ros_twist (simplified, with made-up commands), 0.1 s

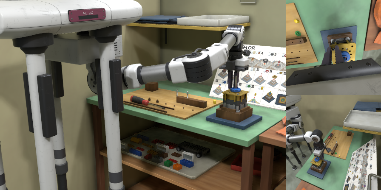R 697 -300 921, 1 1 -100, 4 -100 0, 12. Base. Camera -696 -983 1309, 73 62 -27, 64 -77 -2

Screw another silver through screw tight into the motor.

twist: {linear: {x: 0.000, y: 0.000, z: -0.004}, angular: {x: 0.00, y: 0.00, z: 0.03}}
gripper: {position: 0.000}
cmd_vel: {linear: {x: 0.000, y: 0.000}, angular: {z: 0.00}}
